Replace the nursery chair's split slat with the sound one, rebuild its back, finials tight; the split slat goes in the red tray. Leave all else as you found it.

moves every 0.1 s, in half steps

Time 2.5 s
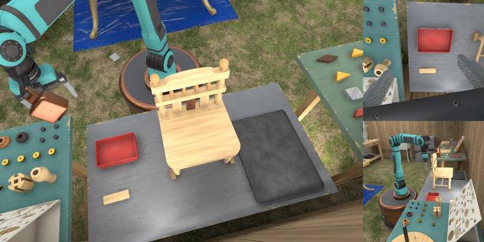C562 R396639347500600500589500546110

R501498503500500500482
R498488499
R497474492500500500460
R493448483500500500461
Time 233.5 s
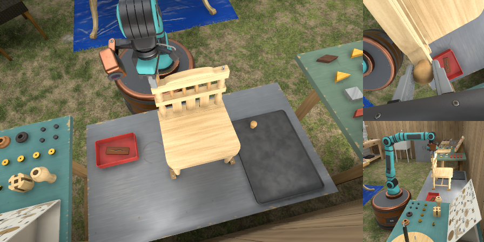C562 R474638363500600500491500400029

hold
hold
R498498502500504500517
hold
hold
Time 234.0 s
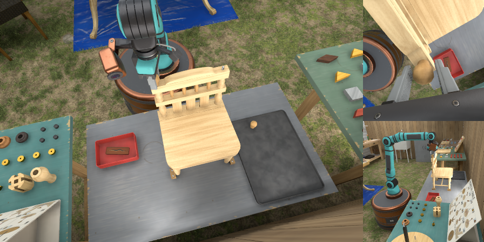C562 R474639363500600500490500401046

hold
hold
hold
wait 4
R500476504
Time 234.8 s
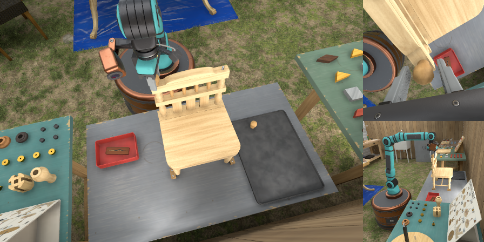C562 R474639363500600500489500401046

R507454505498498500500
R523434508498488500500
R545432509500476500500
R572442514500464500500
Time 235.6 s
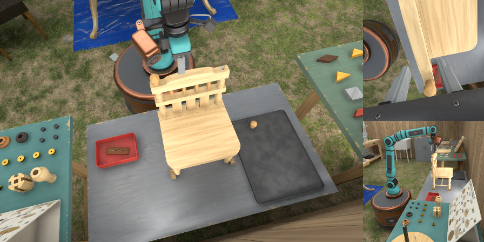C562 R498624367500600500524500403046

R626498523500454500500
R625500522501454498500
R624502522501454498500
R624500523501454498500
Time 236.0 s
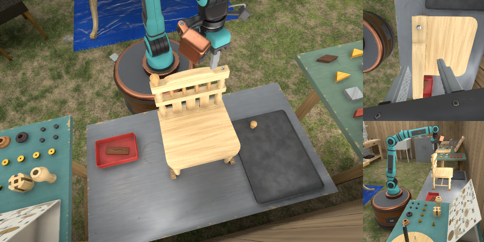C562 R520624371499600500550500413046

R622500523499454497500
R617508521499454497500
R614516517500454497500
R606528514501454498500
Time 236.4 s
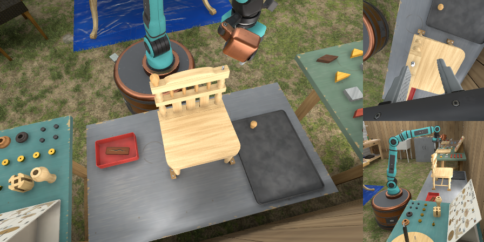C562 R541626374500600500572500430046

R599542510500454500500
R589554506500454500500
R581566503499454498500
R573580498501454497500
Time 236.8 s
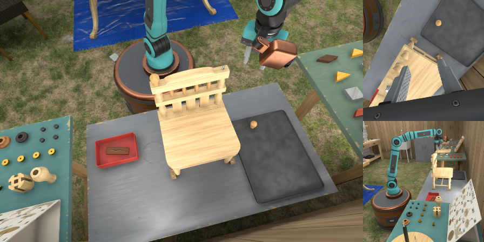C562 R556636374499600500588501453046

R564592496501454497500
R559602494501454497500
R555606492499454498500
R552608491499454498500
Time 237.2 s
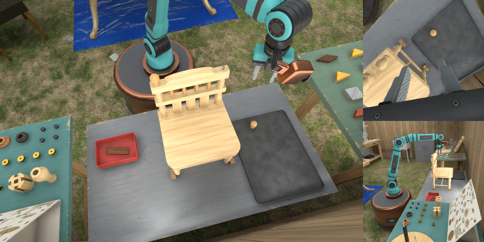C562 R567654373500600500598500479046

R549612491500454500503
R541612490500454500500
R536614494500454500500
R530614496498452498500
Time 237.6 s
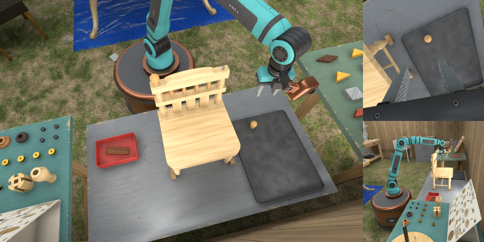C562 R574674371499600501600501507049

R524616498498452498500
R516620498500454498500
R509620498500454500500
R504622501500454500500
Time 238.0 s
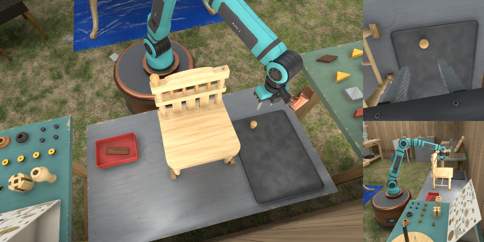C562 R577696370499600501594500535049

R499622502498456499500
R499618504501464498500
R497610501501474498500
R499590502500484500500
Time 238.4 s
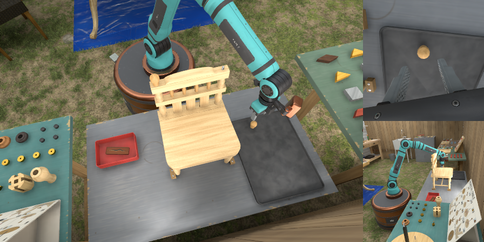C562 R577717370500600501584500554049

R499566502
R498534503
R499514502
hold
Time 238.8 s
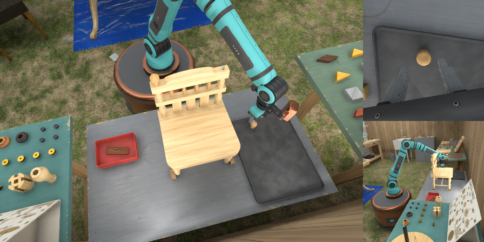C562 R577723370499600500583500556049

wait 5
R500496500
hold
hold
hold
R497516501500500500497
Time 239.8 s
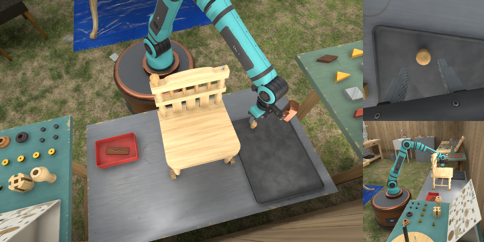C562 R578723370500600500583500555049

R497538501500500500495
R499564502
R499574502
R499566502
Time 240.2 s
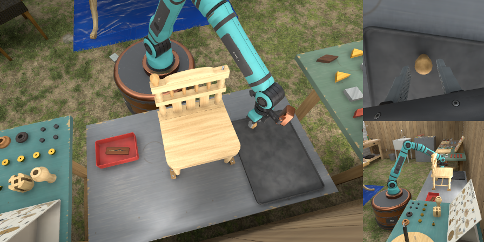C562 R578734370499600501583500555044

R499550502
R499524502
hold
hold
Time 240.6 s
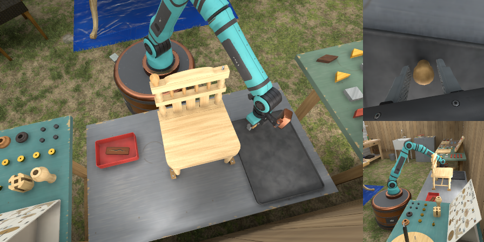C562 R578739370499600500583500555044

hold
R499498502
R499498502498500499497
hold
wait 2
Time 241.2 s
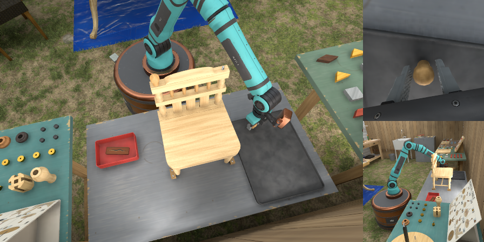C562 R578739370500600500583500555041

R499498502500500500497
hold
R499496502500500500497
hold
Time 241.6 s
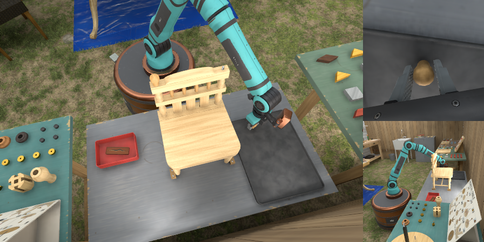C562 R578739370500600500583500555035

R499496502500500500497
hold
R499498502500500500497
hold
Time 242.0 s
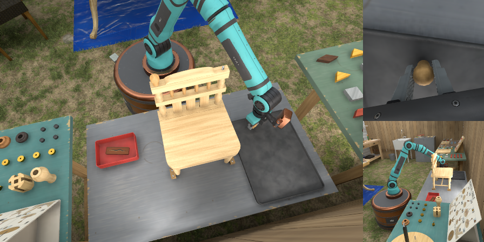C562 R578739370500600500583500555030

R499496502500500500497
hold
R500496500500500500497
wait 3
R499474502
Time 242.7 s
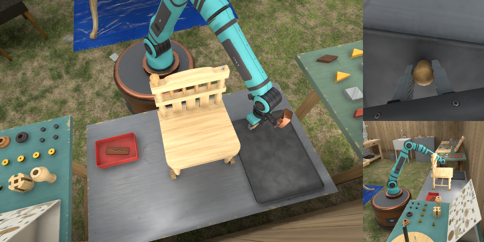C562 R578739370500600500583500555029

R499448502
R499408502
R498384503
R499372502500494500500
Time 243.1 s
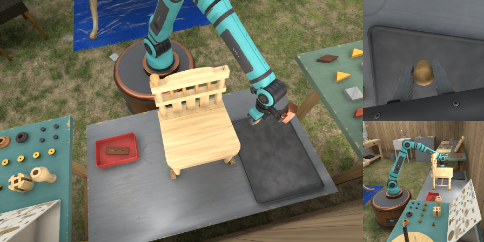C562 R578724370500600500583500556029

R499382502500484500500
R500398500500470500500
R499414502500460500500
R499422502500454500500
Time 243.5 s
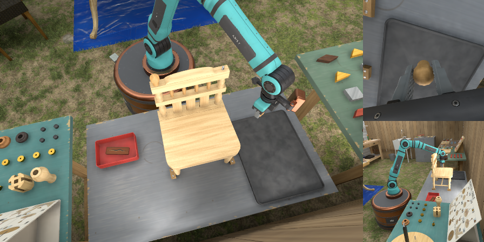C562 R578707370500600500572500569029

R499424501500454500500
R499426501500452500500
R498426501500452500500
R498424501500452500500
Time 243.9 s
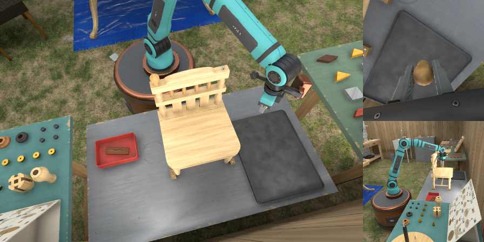C562 R578695370500600500549500587029

R497424502502454499500
R498426501500454500500
R499426503500454500500
R501426502500452500500
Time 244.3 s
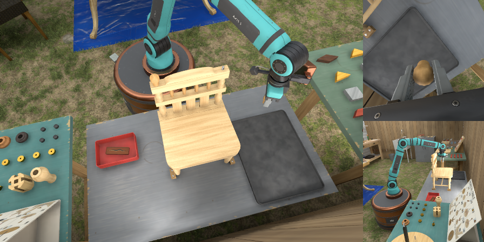C562 R578683370500600500523500597029

R499426502500452500500
R498426502500452500500
R498426502500454500500
R498424502500454500500
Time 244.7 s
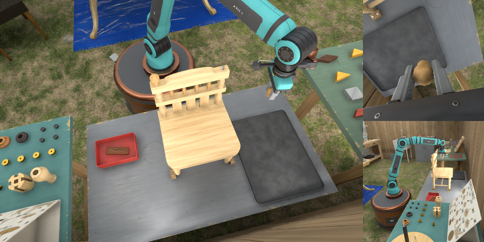C562 R578670370500600500495500600029

R498424502500454500500
R498426502500452500500
R500426502500452500500
R500426502500452500500
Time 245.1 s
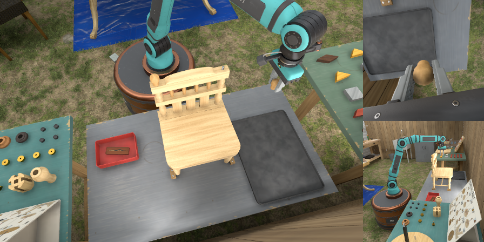C562 R578658370500600500466500594029

R497426503500454500500
R494428504500454500500
R490432502500454500500
R485438503499452502500
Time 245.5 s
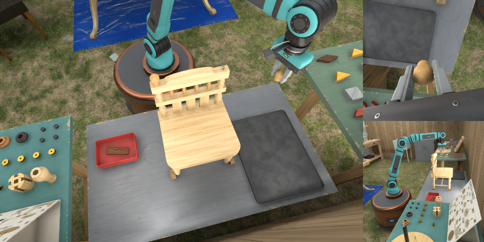C562 R577646370500600500441500581029

R481444504499452502500
R475448506500452500500
R469452507500454500500
R462458506500454500500
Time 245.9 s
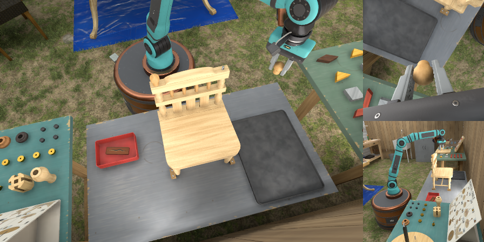C562 R573638371500600500421500561029

R458462509500454500500
R453466509500452500500
R449470508500452500500
R441476508498454501500
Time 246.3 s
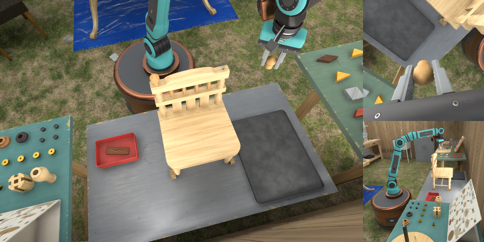C562 R565632372501600500407500536029

R437482509499454503500
R432486511501454502500
R428488512500452500500
R421490512500452500500
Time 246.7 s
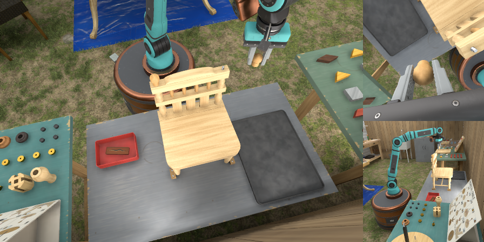C562 R553631373500600500400500508029

R413488514500452500500
R413492514500454502500
R418496512500456502500
R427504510498464502500
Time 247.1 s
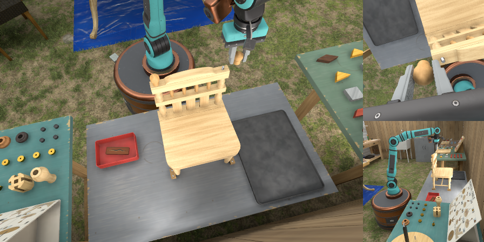C562 R539630375500600500402500481029

R433510511498472500500
R451518509500484500500
R467524508
R485520502
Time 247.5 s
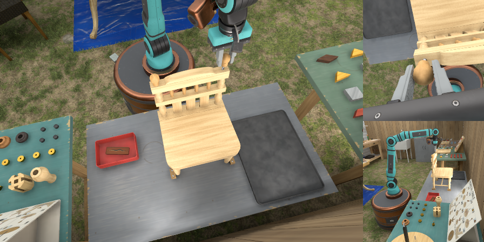C562 R531634376500600500404500471029

hold
hold
R499496504
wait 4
R499498504
hold
hold
R497496503
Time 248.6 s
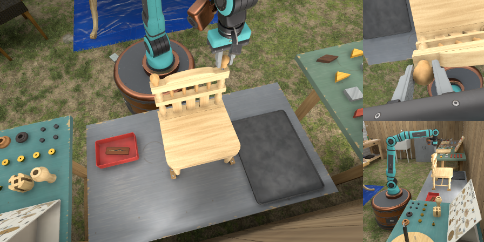C562 R530635376500600500404500471029

hold
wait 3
R499500502
R499502502
R498506501
